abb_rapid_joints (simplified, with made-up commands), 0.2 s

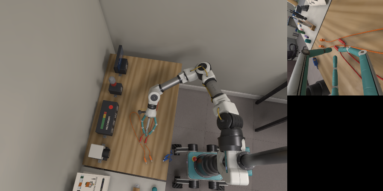R joints 39 72 -56 98 -56 52 -80, 500 -189 59, 15 76 -64, -12 -63 -77, 24, tips 0 -18 199, 16 9 200, -16 9 200. Torso joints 314. Camera 454 59 1619, 5 -32 -95, -100 -4 -4
MoveAbsJ [38.6,71.6,-56.5,98.2,-56.4,51.9,-80.3], v10, fine, tool0;
g_MoveTo 24.0;
Set_thumb [0.0,-18.4,199.5];
Set_index [16.0,9.4,199.8];
Set_middle [-15.8,9.1,199.8];
Set_torso [313.9];

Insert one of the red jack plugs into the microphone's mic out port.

MoveAbsJ [38.2,69.0,-57.9,97.7,-59.2,49.6,-78.7], v150, fine, tool0;
g_MoveTo 24.3;
Set_thumb [0.0,-18.5,199.6];
Set_index [16.2,9.6,199.8];
Set_middle [-16.0,9.3,199.8];
